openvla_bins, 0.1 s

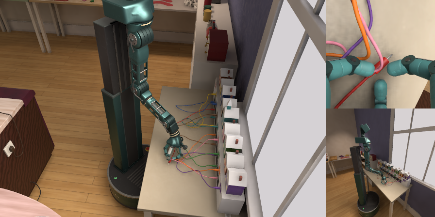R 41 309 1585, -25 95 18, -95 -21 -21, 21, tips 0 -18 136, 16 9 137, -17 10 136. Base. Camera 1309, 2 -74 -67

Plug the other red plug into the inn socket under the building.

128 129 128 128 128 128 37 128 128 128 128 128 128 128 128 128 128 128 128
